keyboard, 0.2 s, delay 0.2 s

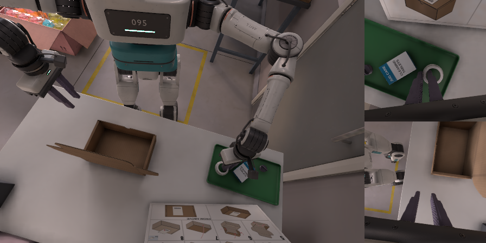R -316 585 321, 13 99 -2, -24 1 -97, 30. L 275 728 127, 3 99 -13, -97 0 -22, 13. Base. Camera 1548, 11 91 40, 99 -12 0

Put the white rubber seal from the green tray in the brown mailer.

L> a1 r22 w1 x4
